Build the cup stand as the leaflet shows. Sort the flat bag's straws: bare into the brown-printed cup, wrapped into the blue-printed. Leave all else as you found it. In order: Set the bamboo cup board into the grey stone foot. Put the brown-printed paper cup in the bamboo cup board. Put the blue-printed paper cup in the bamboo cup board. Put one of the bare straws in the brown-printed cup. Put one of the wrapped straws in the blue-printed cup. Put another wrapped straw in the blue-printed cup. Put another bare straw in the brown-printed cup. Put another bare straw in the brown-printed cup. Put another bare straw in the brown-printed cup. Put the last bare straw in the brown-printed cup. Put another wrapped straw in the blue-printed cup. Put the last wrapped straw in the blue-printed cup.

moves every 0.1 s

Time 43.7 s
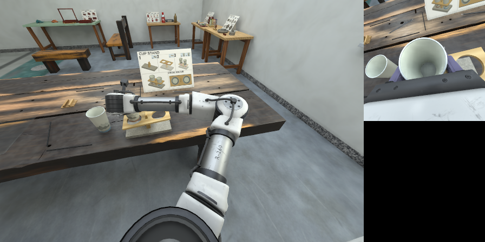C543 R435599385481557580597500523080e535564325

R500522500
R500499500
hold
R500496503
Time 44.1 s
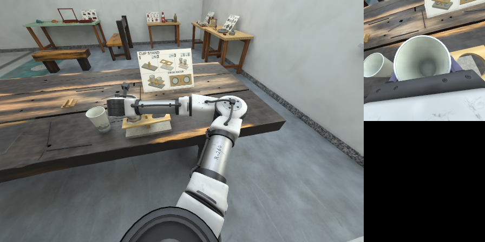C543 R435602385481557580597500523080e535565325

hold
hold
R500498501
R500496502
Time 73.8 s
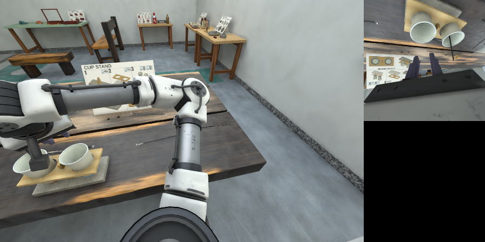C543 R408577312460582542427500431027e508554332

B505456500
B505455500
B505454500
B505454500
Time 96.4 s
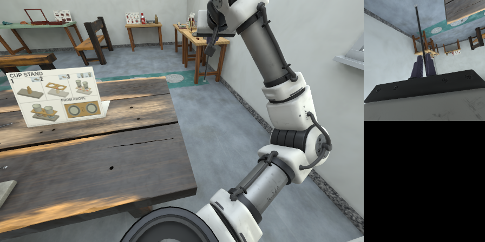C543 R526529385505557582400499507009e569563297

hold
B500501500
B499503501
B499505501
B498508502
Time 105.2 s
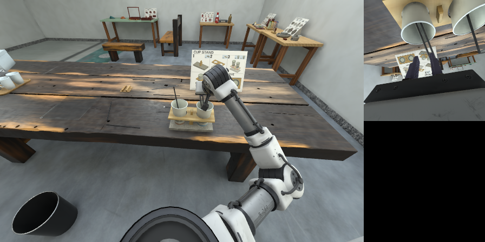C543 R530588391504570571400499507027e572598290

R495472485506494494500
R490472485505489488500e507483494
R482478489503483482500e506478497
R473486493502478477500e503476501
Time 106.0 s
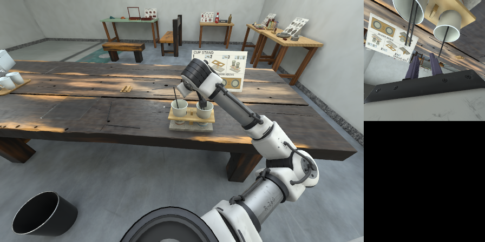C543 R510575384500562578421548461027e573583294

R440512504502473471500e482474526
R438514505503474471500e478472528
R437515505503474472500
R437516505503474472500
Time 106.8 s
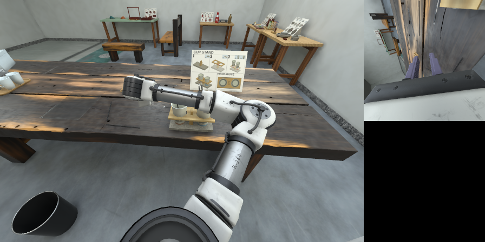C543 R454589389491560579529578444027e546562319

R437521507505476474500e451486525
R438522507505476474500e448488522
R439523508505476474500e446490519
R440524509505477474500
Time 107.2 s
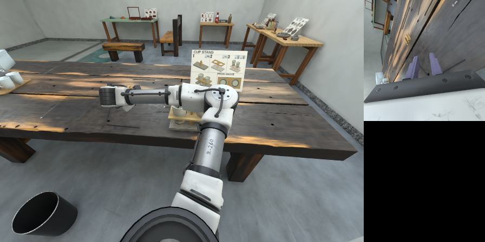C543 R431596391487559580568564464027e524556328

R440525509506477474500
R441527510507477474500
R443530511506478475500
R446534513506479477500e445511505
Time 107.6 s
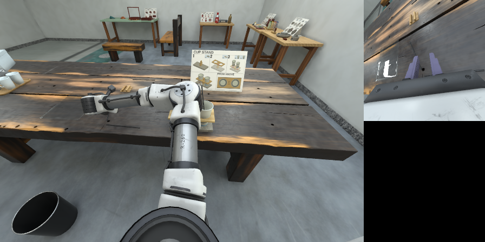C543 R403609396482558580596529500027e500557333

R452535513506481480500e450513502
R461534513505485483500
R473530511503490488500
R484522508502494493500
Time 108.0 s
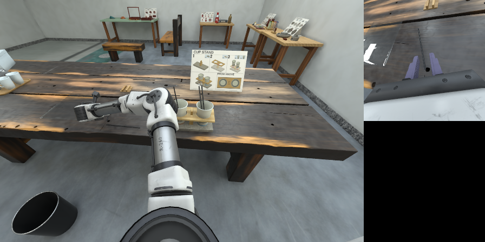C543 R386623401479557579597503523027e482563333

R493513505501497497500
R497505502
hold
hold
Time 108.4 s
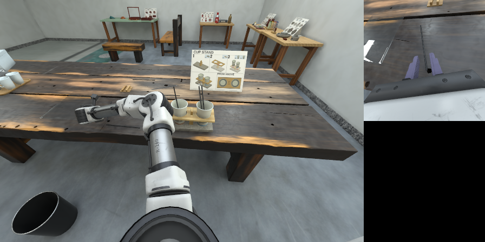C543 R384626402479557579597500526027e479566333

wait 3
R501500501
hold
R501500500
hold
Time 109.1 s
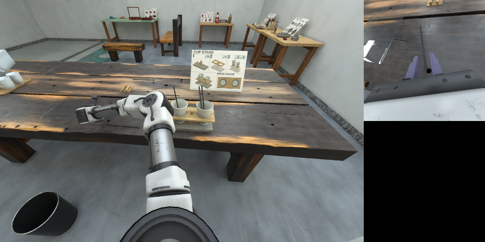C543 R384626403479557579597500526027e480566333

hold
R499503503
R497507506
R495512510
R494516513
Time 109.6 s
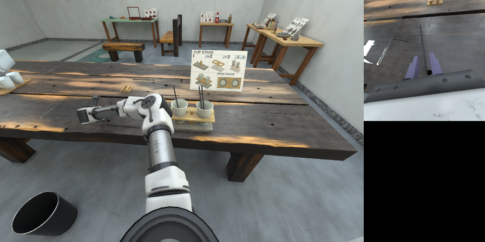C543 R383629405479557579597500525027e478568333

R493520514
R494520513500501500500
R496518510
R497514506
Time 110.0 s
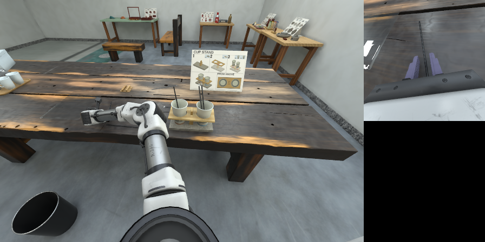C543 R381636410480557579597500525027e472575332

R499509503
R499507501e496500499
Re498499499
R499508501
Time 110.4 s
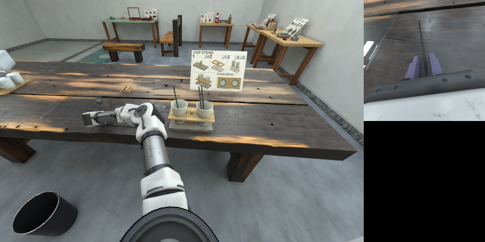C543 R380638411480557580597500525027e471576332

hold
hold
R499508501499500500473
hold
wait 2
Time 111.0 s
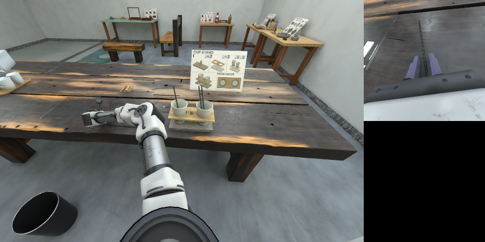C543 R380638411480556580597500525017e471576332

hold
hold
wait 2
R500507501
R500501501
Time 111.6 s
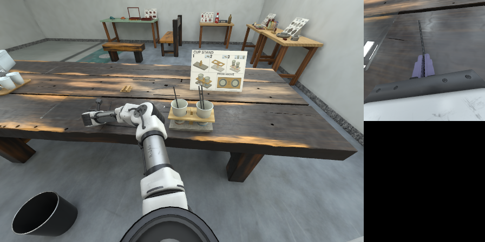C543 R380638411480556580597500524005e471576332

R499494501
R499481501
R500470501
R501473500
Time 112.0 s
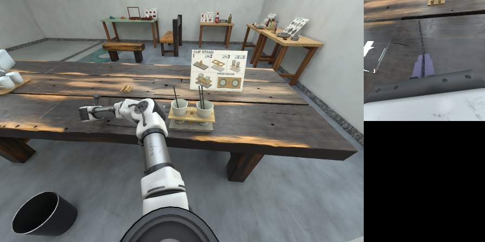C543 R380631411480557580597500524005e472572332

R500482500
R500492500
hold
hold
hold
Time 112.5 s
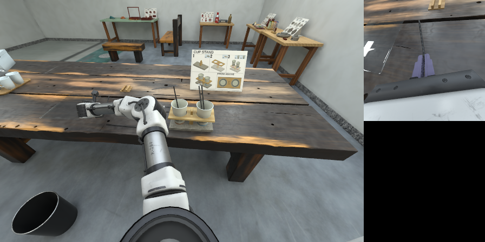C543 R380626411480557579597500525005e473569332

R502493499499502502500
R504484497498505506500
R510472493497510512500e515483501
R516463488495515518500
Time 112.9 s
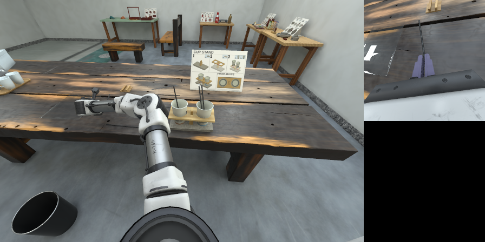C543 R382622410480557579598507520005e476566332

R524455482494519522500
R532453478493522525500
R539454475494523526500e542478499
R543458473494523526500e544480497
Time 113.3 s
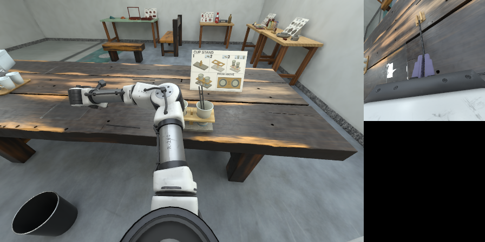C543 R395601401484558580589543487005e492557332

R546462472494523526500e546485495
R549465472494524526500e547489493
R552467473494524526500e547494492
R553468474494524527500e548497490
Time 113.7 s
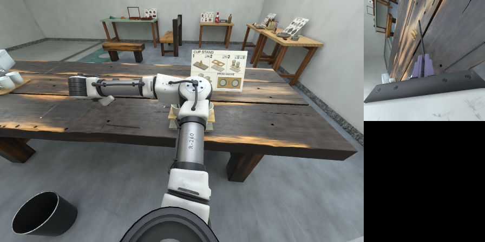C543 R415586389488559580557570457005e512552330

R555470476495525528500e547501488
R556472477495526529500e546504486
R557473479495527529500
R557473482496528530500
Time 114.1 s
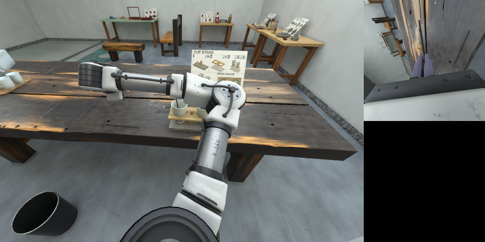C543 R438573379492560579506580440005e531554324

R556475485497528530500
R555477488497528530500e535515484
R555479491497528530500e535509480
R553480494497528531500e535501475
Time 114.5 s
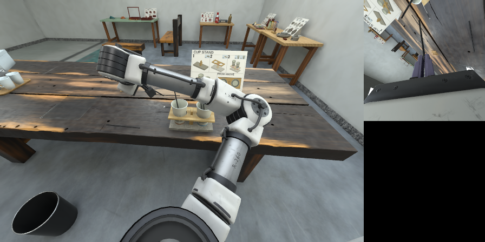C543 R462563374497561579449567446005e547559317

R551483499498529531500e530503477
R549485502499528530500e528500475
R547490507499528529500e526504477
R544494510499527529500e519512484
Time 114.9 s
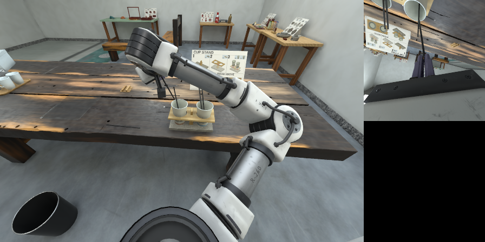C543 R482557374502563578409534475005e559560307

R537506515498525526500
R530517518497521520500
R521529520494514513500
R512537520491508508500
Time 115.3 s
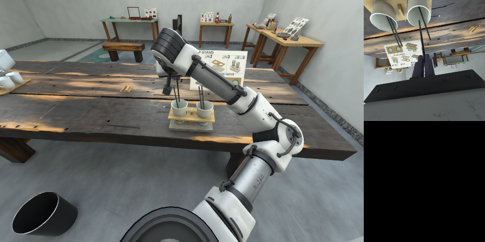C543 R495561380505567574400505502005e563570306

R505542519489504504500e495516507
R502543517487502502500e495514507
R501540514487500501500e493513508
R501537512488500501500e491512509
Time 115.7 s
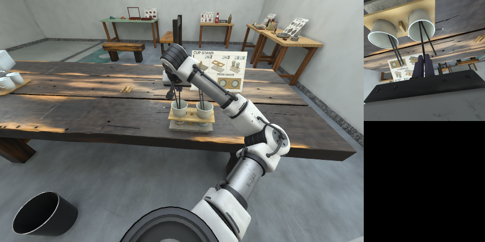C543 R497581389504580560400500507005e560577309

R501531510490500501500e493510507
R500523508492500501500
R500515505495500500500
R500508503497500500500
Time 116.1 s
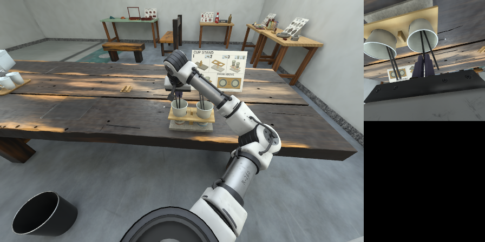C543 R497591392504587550400500507005e558580312

R500503501
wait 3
R500500500500500500522
hold
hold
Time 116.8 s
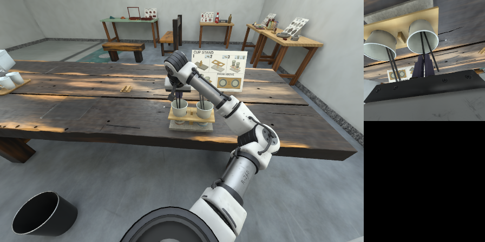C543 R497592392503587549400500507005e558580312

hold
hold
hold
R500497499
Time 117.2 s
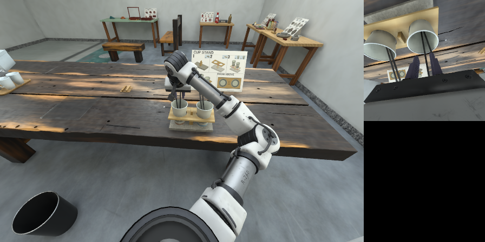C543 R497592392503587549400500507027e558580312

R500493496502500500500
R500486492503500500500
R499478488503502500500e505485495
R497473485501506500500e503466495
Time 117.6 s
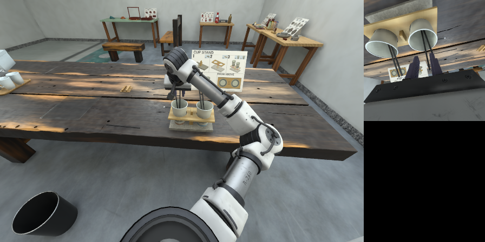C543 R497586389504586552400500508027e559577310

R494473482496511500500e498451496
R490480482489517502500e488446501
R485491485483524505500e477445506
R478501488479528508500e469459513
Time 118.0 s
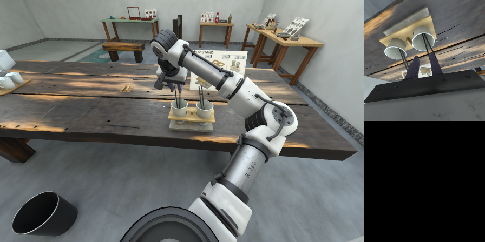C543 R493578382512592538405499532027e554556311

R472509490478530511500e467476517
R467517492479530514500e471491518
R464521494480530516500e477506518
R461524496482530518500e483520518
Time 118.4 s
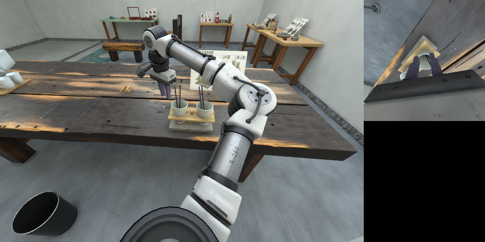C543 R480584379503600504428499570027e542551318

R459527498485530520500e491529515
R458529500487530521500e499535510
R457530502490530523500e507540505
R456533504492530524500e511543501
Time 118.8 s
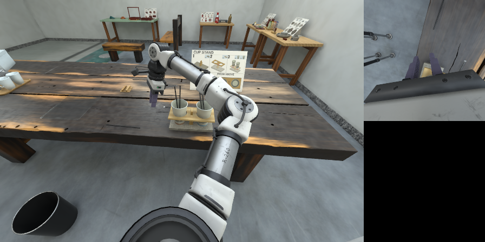C543 R462596378471595490465500594027e540564323

R456535506495530525500e517547495
R457539508498529525500e517550492
R458541509501527524500
R463543509502524520500
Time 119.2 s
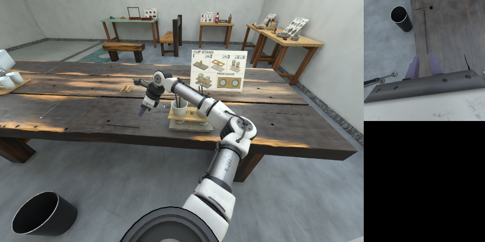C543 R446610381442581501502500600027e546584321

R469537508503518516500
R478531506503512511500
R487522505503507506500e500516496
R494512503502503503500
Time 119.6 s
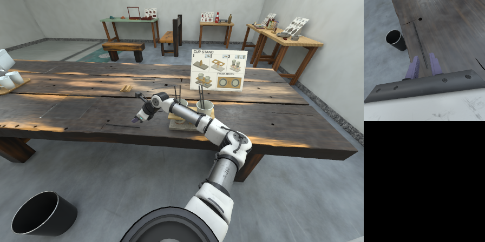C543 R434625384429568518525501597027e546596318

R498505500501501501500
hold
R500500500
hold
hold
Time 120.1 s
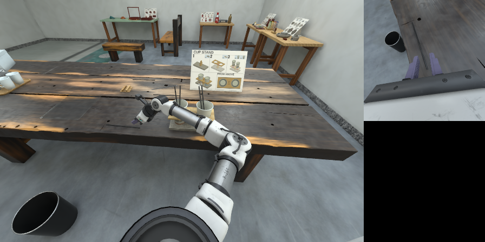C543 R433627384429567520527500596027e546598318

R497502500
R495506500
R491511500500501500500
R488515500
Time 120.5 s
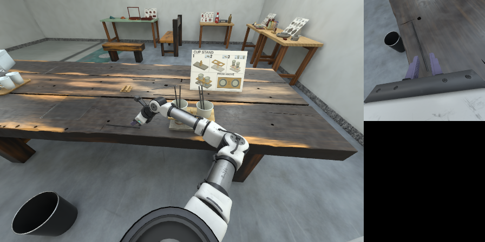C543 R430630384429567521528500596027e545599319

R486518499
R488519500
R492517500
R496514501
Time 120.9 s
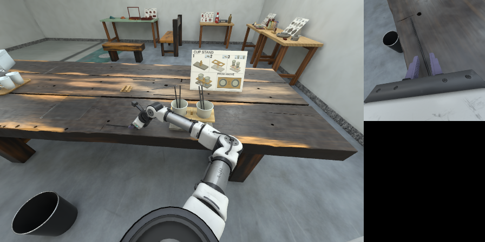C543 R426638384429567521528500596027e541603320

R498509500e499501500
R499505500
R499506500
hold
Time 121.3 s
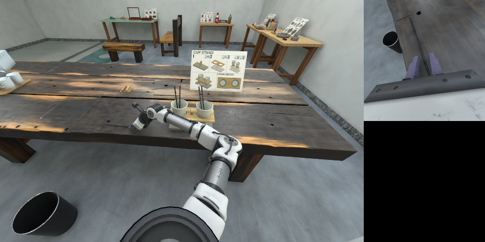C543 R426639385428566521528500596027e541603320

hold
R499506500500500499473
hold
hold
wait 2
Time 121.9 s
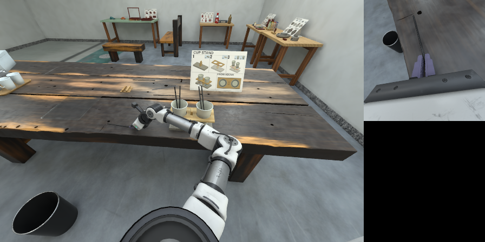C543 R425639385429567521528499596005e541603320

hold
R500502501
R500496501
R500486501
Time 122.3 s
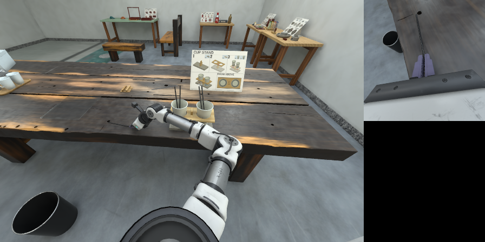C543 R426638384429567521528500596005e541603320

R499473500
R500471500
R500478500e501486503
R500487500
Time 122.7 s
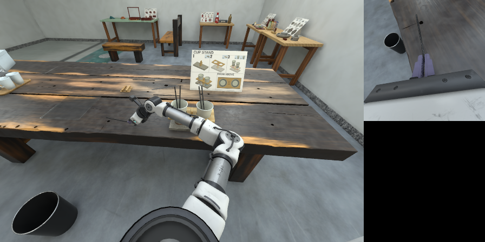C543 R426628384429567521528500596005e541598321

R500494500
R500499500
hold
hold
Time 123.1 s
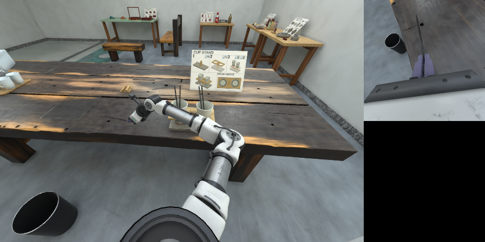C543 R426627384429567521528500596005e542597321

R501495500504499499500
R503489500509498498500
R508479500516495495500
R514470501522492492500e515475495
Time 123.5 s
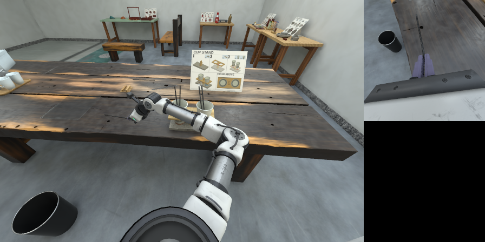C543 R428620384431566529523482596005e544594321

R522460500528490488500e519466492
R528454499532489484500e523461487
R534452498532489481500e525457482
R537453498531489478500e522454480
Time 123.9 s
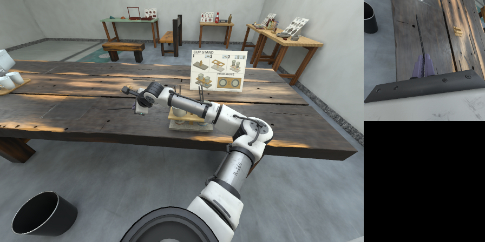C543 R441601384441564548498439579005e553577315

R540454498529490476500e521453476
R541454498527490473500e519451473
R542456497525490471500e516452470
R543458497523490469500e513454468
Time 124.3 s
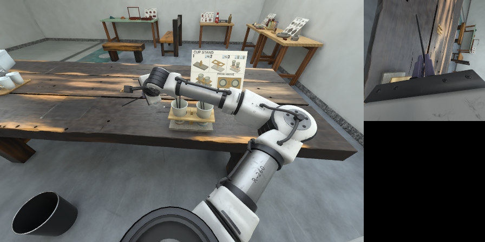C543 R458582383458562566459422547005e562558304

R543460497520491468500e510463470
R543461497518492466500e509478477
R543464497515492465500e508491484
R543467498512492464500e507498489
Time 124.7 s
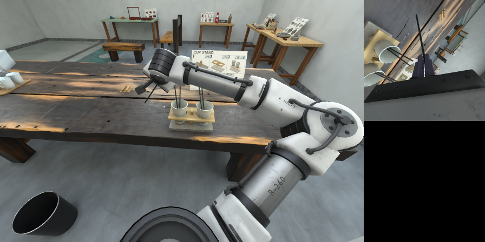C543 R476566381479560577420444522005e566547294

R542473500510492463500e504497491
R540480501507493463500e503495492
R535494504502494468500e502497495
R528509507498495475500e501506503
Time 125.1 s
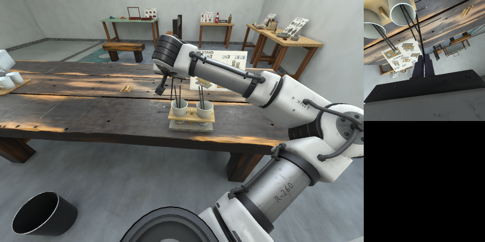C543 R491559382498559581402483510005e568546290

R518526510495497484500e500512508
R510537512492498491500e498512511
R505542513490499496500e496512513
R502542513489500500500e495514515
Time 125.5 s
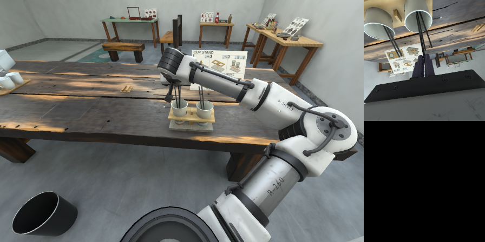C543 R496573387505567574400500507005e567551294

R501540513489500501500e494514515
R500536512489500501500e494512514
R501529509490500501500e494509512
R500522506492500501500
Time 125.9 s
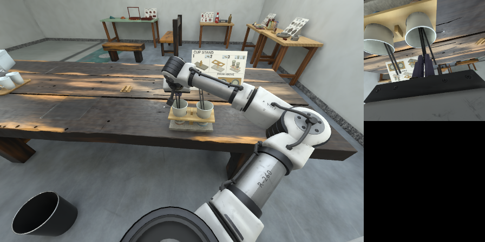C543 R497589392504579562400500507005e565556300

R501514504495500500500
R500508503
R500503501499500500500
hold
